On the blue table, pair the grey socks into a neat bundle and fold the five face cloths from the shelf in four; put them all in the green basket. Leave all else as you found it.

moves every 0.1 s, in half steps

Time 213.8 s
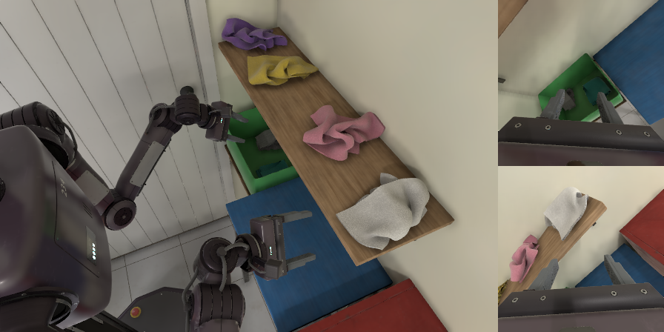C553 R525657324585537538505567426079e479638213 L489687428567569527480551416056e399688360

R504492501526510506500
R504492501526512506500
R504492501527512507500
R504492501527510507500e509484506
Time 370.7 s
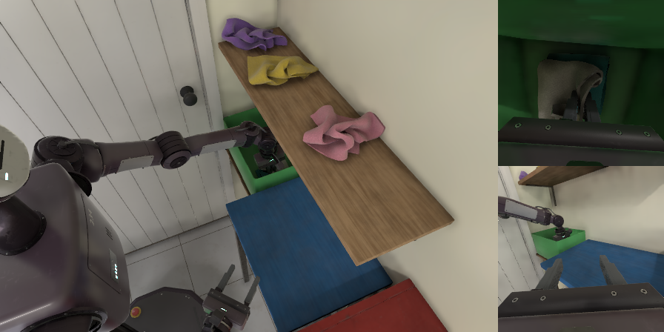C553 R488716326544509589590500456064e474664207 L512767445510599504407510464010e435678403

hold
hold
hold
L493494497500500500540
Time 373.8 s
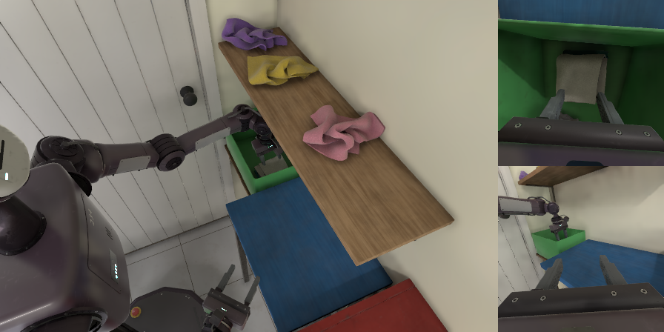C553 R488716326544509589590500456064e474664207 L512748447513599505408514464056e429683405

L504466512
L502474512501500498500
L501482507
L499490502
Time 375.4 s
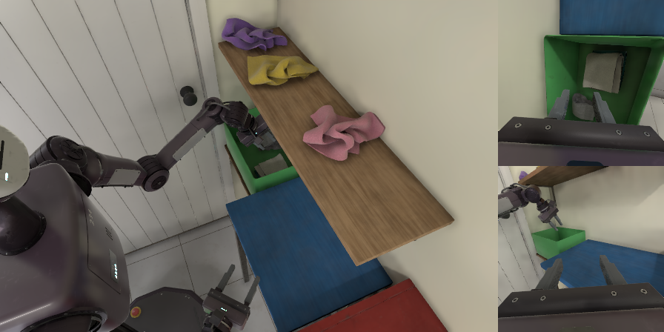C553 R488716326544509589590500456064e474664207 L508723447549585520421553469040e412701398

L462468472510500474500
L455468467510500474500
L448470462510500474500
L445474459508500475500e403528463
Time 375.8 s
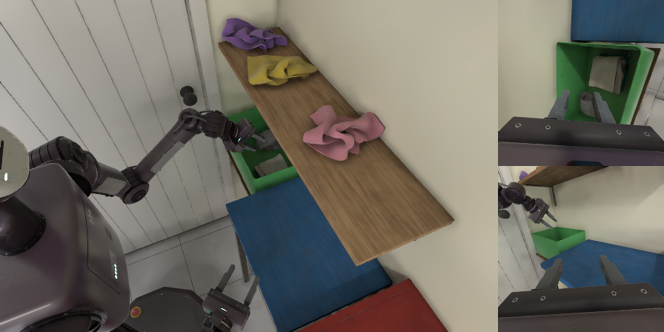C553 R488716326544509589590500456064e474664207 L499717440565571526434570474040e393709392

L445478459507500477500e402520459
L449482460508500480500e405510462
L459488468507500483500e422504469
L470492477504500489500e447500477
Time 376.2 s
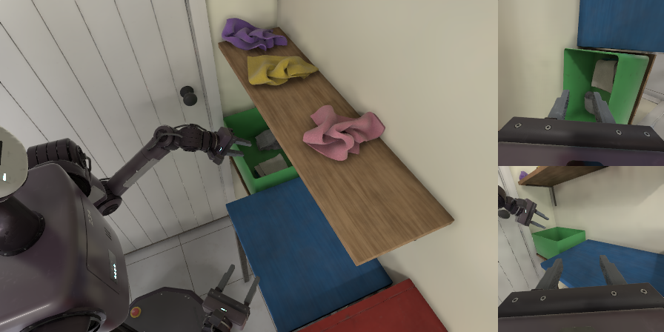C553 R488716326544509589590500456064e474664207 L488713431575559530445581478040e373712384

L485496490e475498488
hold
hold
hold
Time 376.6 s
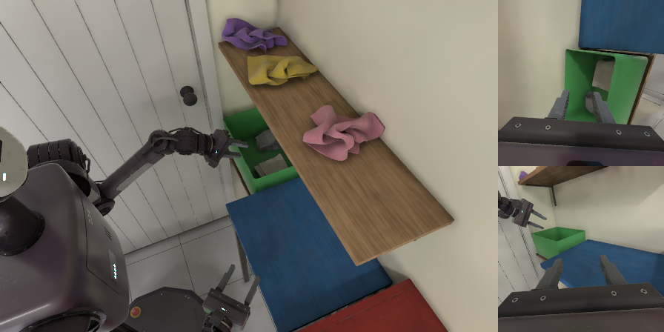C553 R488716326544509589590500456064e474664207 L486712430576557531447582479040e369712382

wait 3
L498500499
hold
L497500501
hold
hold
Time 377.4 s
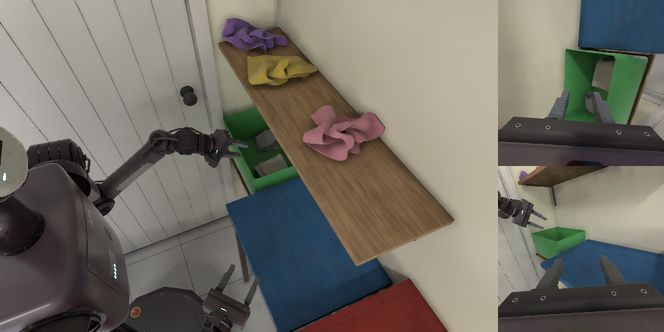C553 R488716326544509589590500456064e474664207 L486713430576558530447582478040e369712382

R498494499 L498496499
R498484499e502486501 L498484499e502486501
R498470499e501470503 L498468499e500468500
R498456499e500458500 L498454499e502458501
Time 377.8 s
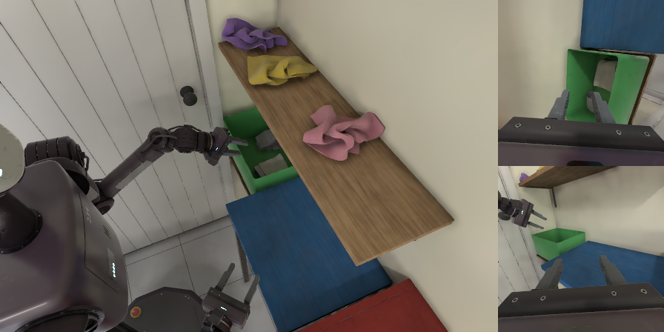C553 R488712326544509589590500456064e474661207 L486709430576557531447582479040e370708382

R498448499e499454497 L498448499e507458503
R498448499e499454497 L498448499e507458503
R498454499e500456500 L498454499e503458503
R498458499e502460501 L498456499e501458503
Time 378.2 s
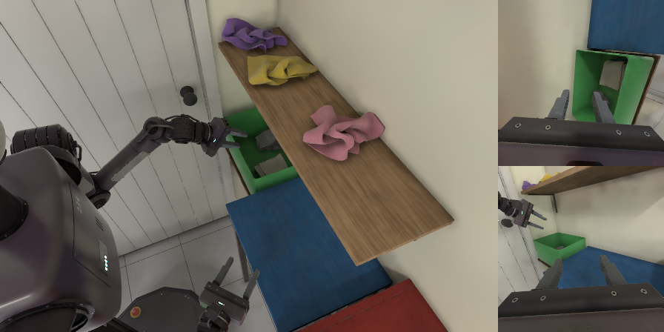C553 R488701326544509589590500456064e474650207 L486698430576558531447582478040e370699382

R498458499e501460503 L498458499e502458501
R498458499e502460501 L498456499e502458501
R498458499e501460503 L498458499e500458500
R498468499e504464506 L498466499e494458498
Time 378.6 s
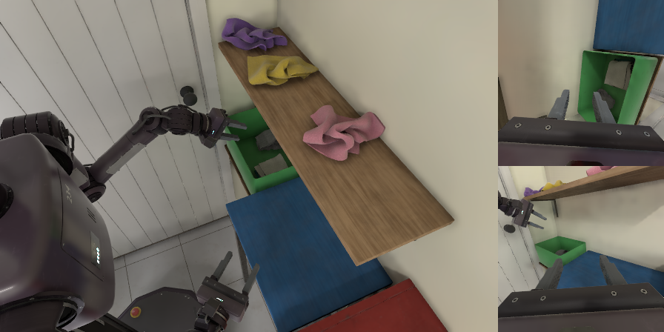C553 R488692326544509589590500456064e474641207 L486689430576557531447582479040e370690382

R496482499e503478508 L498482499e493470497
Le497490501
R497498501
L497498501
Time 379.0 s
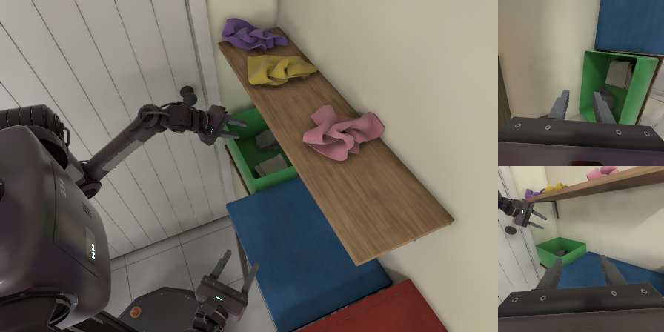C553 R488690326544509589590500456064e474639207 L486687430576558530447582478040e369686382

hold
hold
L491488494501504496500
L484472485503508493500
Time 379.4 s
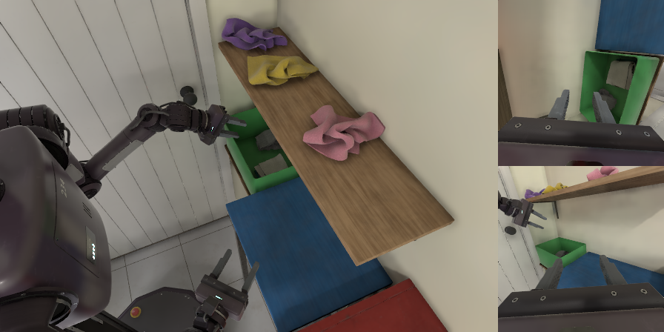C553 R488690326544509589590500456064e474639207 L486686430577557530447582480040e369686382

L477450476503512488500
L471430469502516484500
L475422466504520480500
L483420467506522481500
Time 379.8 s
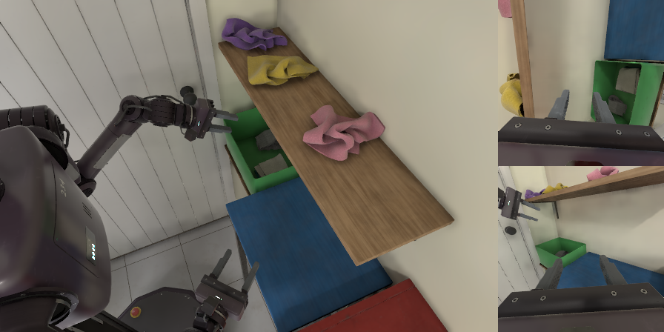C553 R488690326544509589590500456064e474638207 L481673424586546522455589487040e365685381

L493420469506522481500e504496521
L499420471506520481500e514496525
L509416473503520486500e526486558
L519412475501522496500e527458614
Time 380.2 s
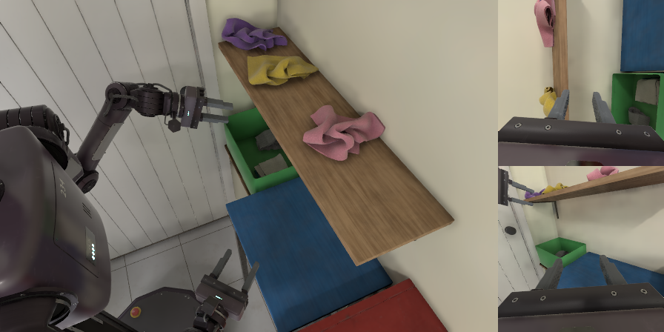C553 R488690326544509589590500456064e474639207 L481655417593534509466594497040e368683389

L529410477500524500500e516420653
L536412480499522502500e518398649
L542424480499522504500e528394623
L549440481500522504500e538410588
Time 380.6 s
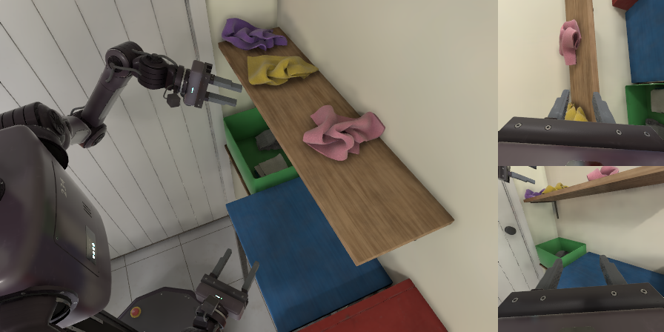C553 R488690326544509589590500456064e474639207 L489637413593536493464593503040e372664419

L552464482500522504500
L556484484502520505500
L564498487502518505500
L569502489501516507500
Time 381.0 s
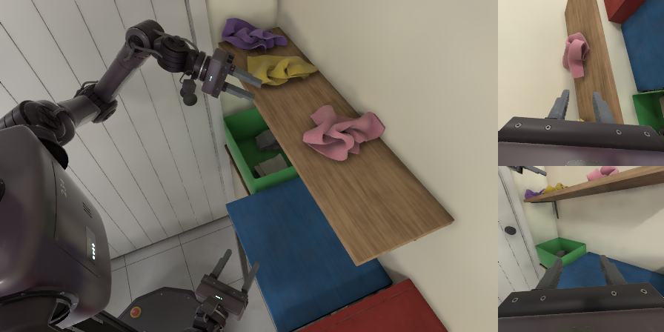C553 R488690326544509589590500456064e474638207 L502632410589541480461591509040e384652429

L577504490503516508500
L585506491503518508500
L587508494503518508500
L582510494502516505500
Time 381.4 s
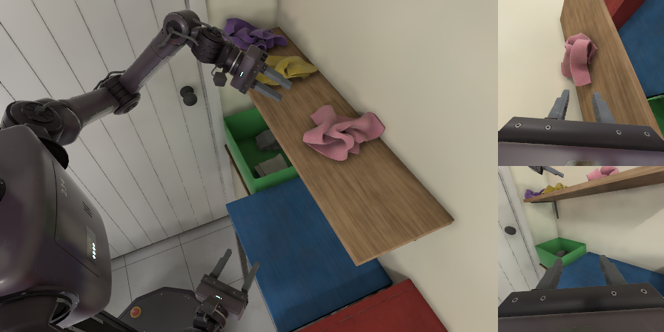C553 R488690326544509589590500456064e474638207 L520634409583547470456588516040e403646429

L567510494502512505500
L549508496503508503500
L527504496502504501500
hold
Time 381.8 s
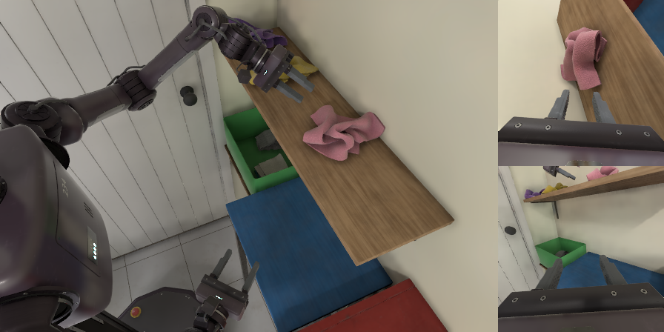C553 R488690326544509589590500456064e474638207 L532636409580550465455587520040e415641426

hold
L498498499
hold
hold
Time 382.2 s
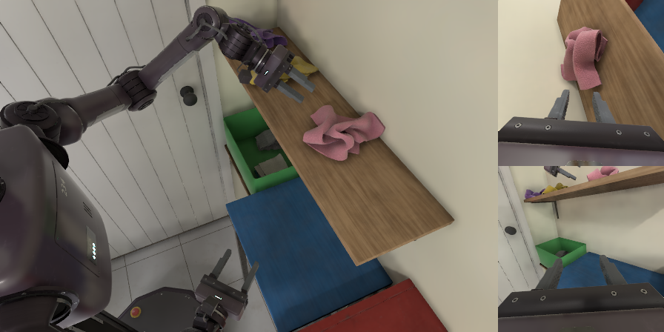C553 R488690326544509589590500456064e474638207 L532636409580549465455587520040e415641426

hold
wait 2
L499498497
hold
hold
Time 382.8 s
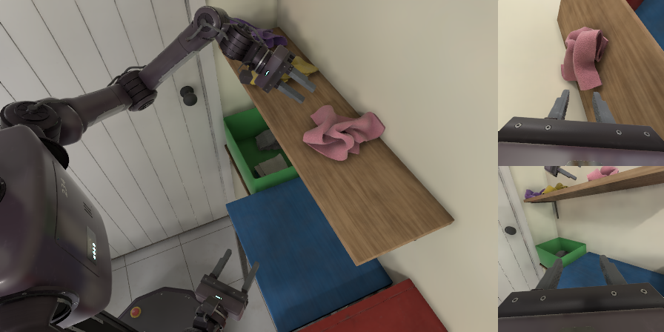C553 R488690326544509589590500456064e474638207 L532636408580549465455587520040e415641426

hold
L502500501
L507506503
L513512505501500503500
L517514507
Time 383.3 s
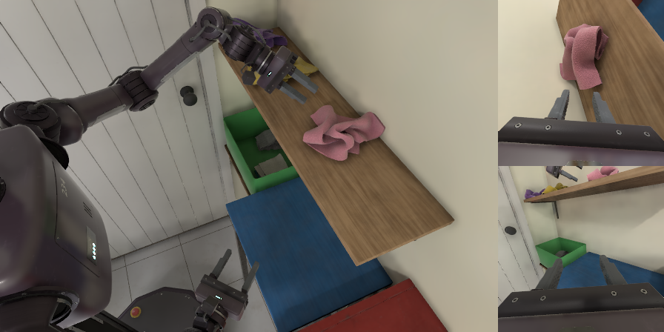C553 R488690326544509589590500456064e474638207 L534637409579550465454587520040e417641426

L517514505501500503500
L516514502
L514512501501500503500
L514512501
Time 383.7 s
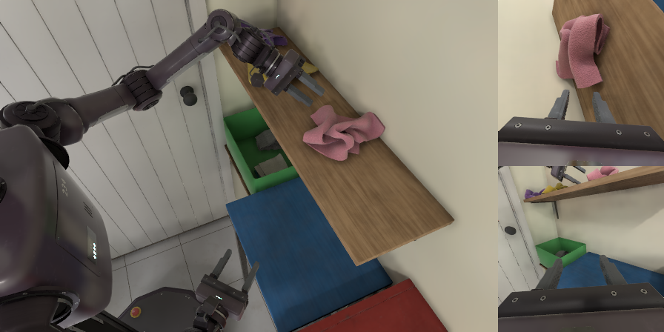C553 R488690326544509589590500456064e474638207 L539641410578552465453586521040e420639424

L513510501501498503500
L512512498
L513510494
L514510491
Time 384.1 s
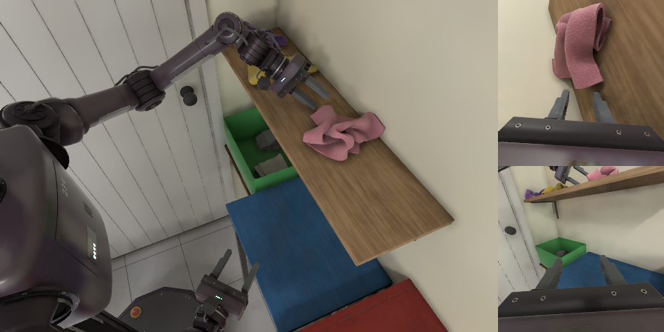C553 R488690326544509589590500456064e474638207 L542644410578553466451585521040e422639423

L513506484
L511502478
L507500477
L505498476
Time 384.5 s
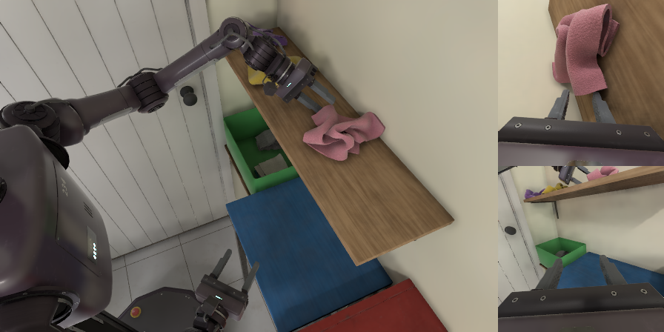C553 R488690326544509589590500456064e474638207 L545645406578553466451585521040e424639421

L501496477
L496492477
L493490480
L491488484e507504492
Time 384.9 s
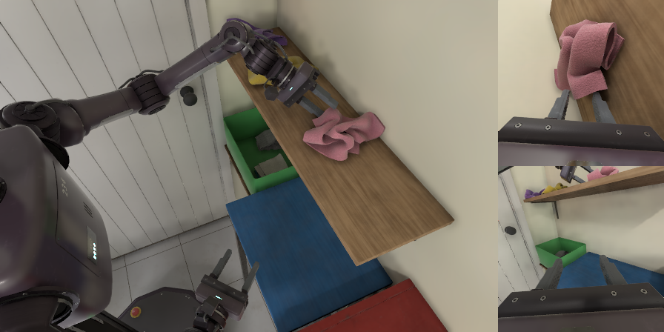C553 R488690326544509589590500456064e474638207 L545644401578553466451585521040e425640421

L491488490
L494492493
hold
hold
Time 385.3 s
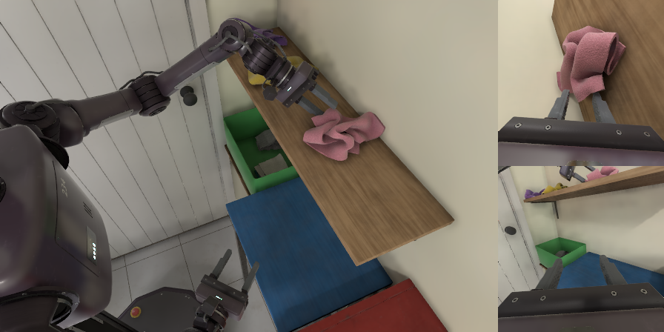C553 R488690326544509589590500456064e474638207 L545642400578553466451585521040e425641420

L496498499
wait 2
L496502499
L496506499
L497510497
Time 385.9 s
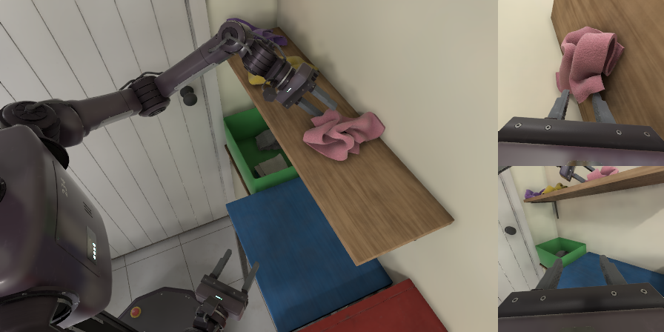C553 R488690326544509589590500456064e474638207 L544643400578553466451585521040e425641420

L499510493
L500506489
L501502487
L500500485
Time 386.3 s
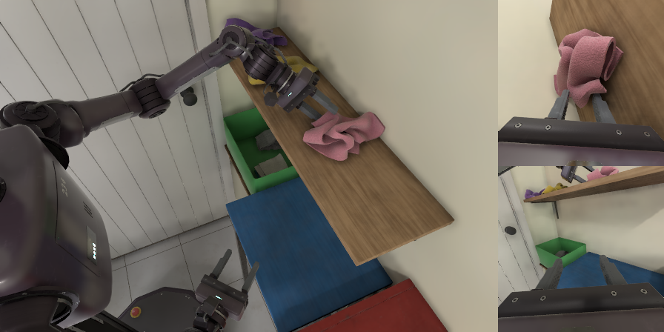C553 R488690326544509589590500456064e474638207 L545645398578553466451585521040e425642419

L498498484
L497498486
L498498488
L497498492
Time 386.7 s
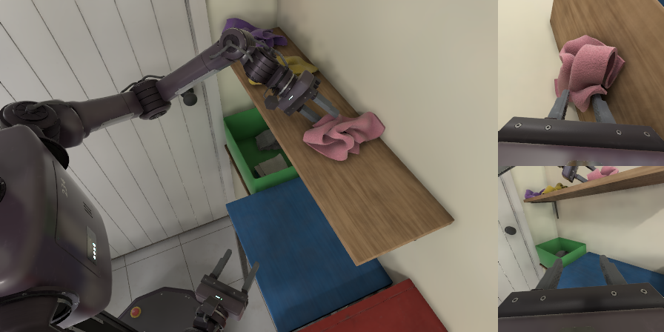C553 R488690326544509589590500456064e474638207 L545645395578553466451585521040e426643419

L498496495
L497498497
L496498499
hold
hold
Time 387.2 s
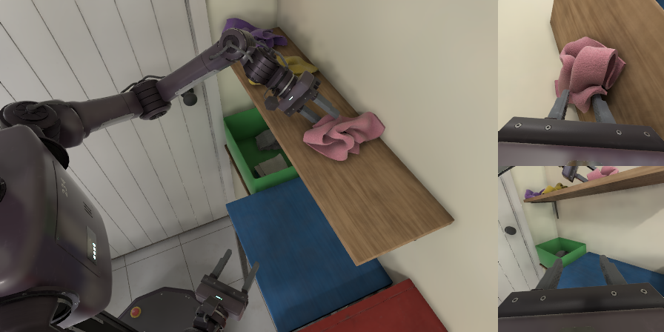C553 R488690326544509589590500456064e474638207 L545645394578553466451585521040e426643419

hold
hold
hold
L496498500
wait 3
L496498499
L495498496
L493498495
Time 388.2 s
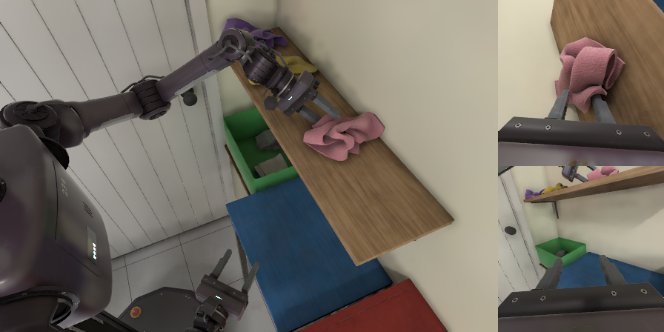C553 R488690326544509589590500456064e474638207 L545645394578553466451585521040e426643419

L491498494
hold
hold
hold
L498500499500500500490
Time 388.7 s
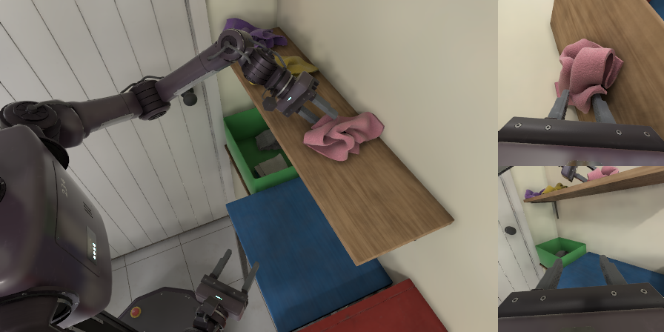C553 R488690326544509589590500456064e474638207 L544645393578553466451585521040e425644419

L498500499500500500490
L496498499500500500490
hold
L496498500500500500490
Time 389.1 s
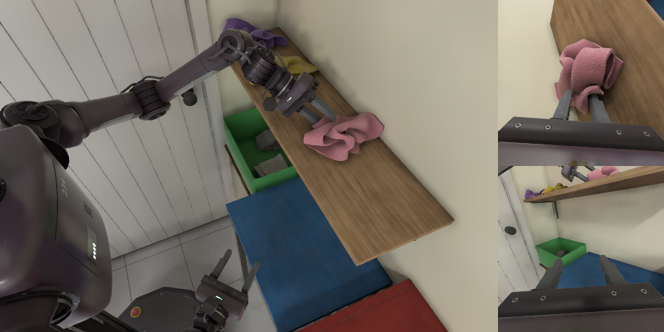C553 R488690326544509589590500456064e474638207 L544645393578553466451585521023e425644419

L497498501500500500490
L498498499498500499490
L496498499500500500490
L496498499500500500495
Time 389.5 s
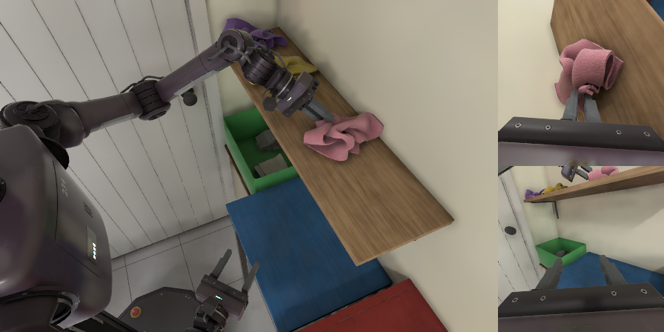C553 R488690326544509589590500456064e474638207 L544644393578553466451585521007e425644419

L498498499500500500495
hold
hold
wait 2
L496498500500500500490
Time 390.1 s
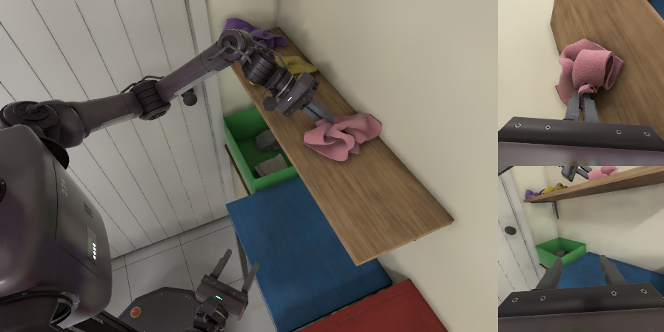C553 R488690326544509589590500456064e474638207 L544645393578553466451585521006e425643419

hold
hold
hold
L494484500499500497500
L491466501498500495500
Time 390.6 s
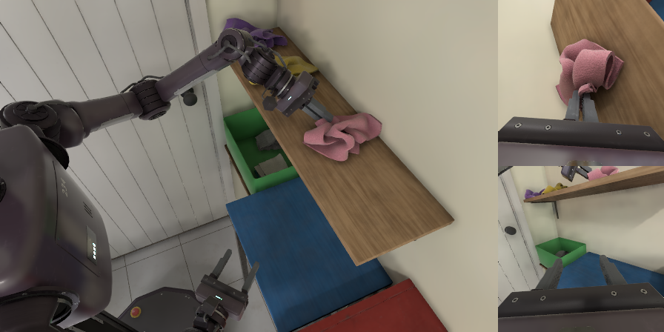C553 R488690326544509589590500456064e474638207 L544643393578552466452585520005e425643419

L484446502499500493500
L477434499497502492500
L473432498497502492500
L470436494497502492500
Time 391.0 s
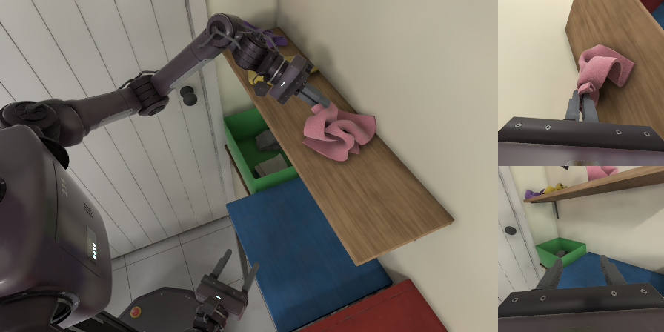C553 R488690326544509589590500456064e474638207 L540631394581548465456588519005e424641421

L465436490497502492500
L458436487497504492500e484480519
L452440485497504492500e474476526
L447444483496504494500e467478528
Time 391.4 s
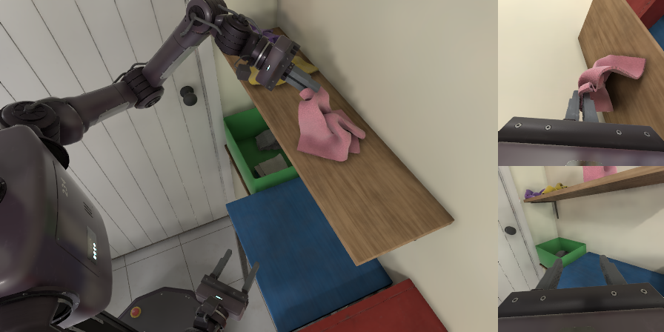C553 R488690326544509589590500456064e474638207 L532617391582542462462591518005e420637425

L445452480496504494500e472484521
L444458480497506492500e474492516
L442466477497506492500e462494519
L441472474496506494500e460490520
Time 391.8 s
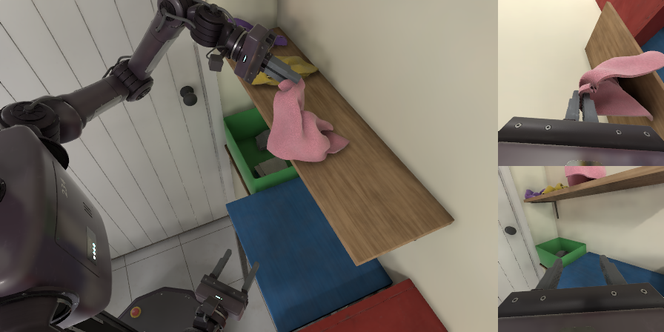C553 R488690326544509589590500456064e474638207 L520608387583537458467593517005e412634430

L438476471496506494500
L435480469498506495500
L434484467498506495500
L434488467498508495500
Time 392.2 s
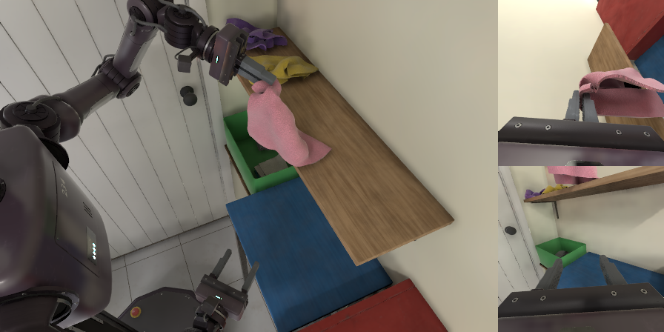C553 R488690326544509589590500456064e474638207 L506604380583533454471594516005e404635433

L435494468498508495500
L440502467497508497500
L445512469498508499500
L453520472500506500500
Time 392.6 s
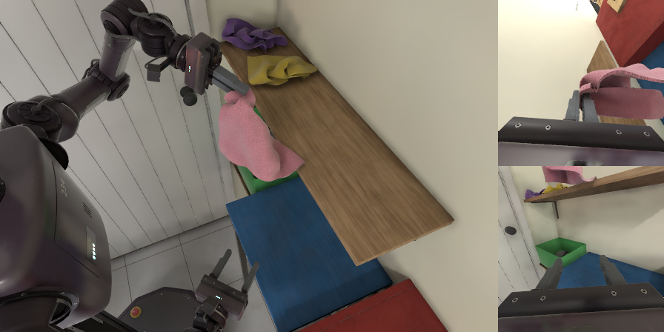C553 R488690326544509589590500456064e474638207 L493605374581531449474595516005e395638434

L464518477500506500500
L474512483
L486506492
hold
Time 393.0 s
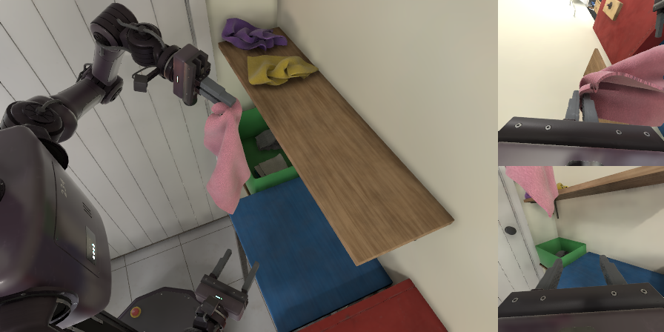C553 R488690326544509589590500456064e474638207 L487608370579531447474595517005e390640434

hold
hold
L498500499501500498500
hold
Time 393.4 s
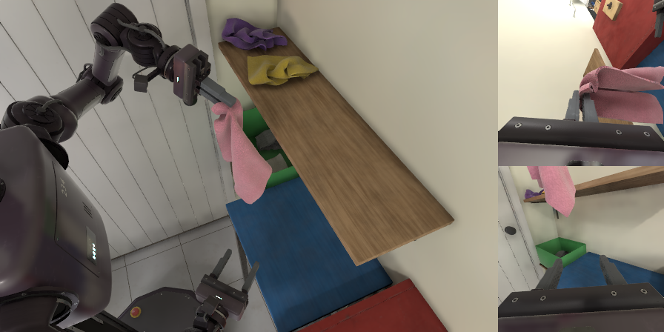C553 R488690326544509589590500456064e474638207 L488608370579531447474595517005e390640434

L496498499
hold
hold
hold
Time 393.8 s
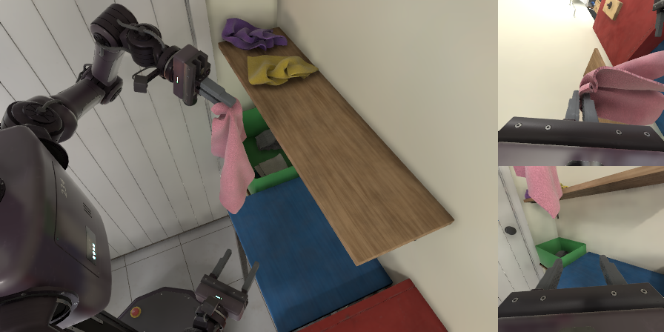C553 R488690326544509589590500456064e474638207 L488608370579531448474595517005e390640434

hold
hold
hold
hold
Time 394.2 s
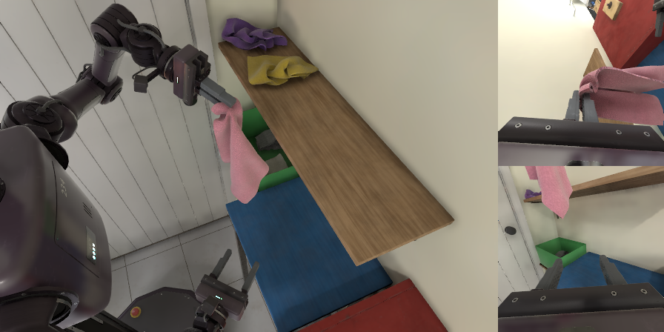C553 R488690326544509589590500456064e474638207 L488608370579531448474595517005e390640434

hold
hold
hold
hold
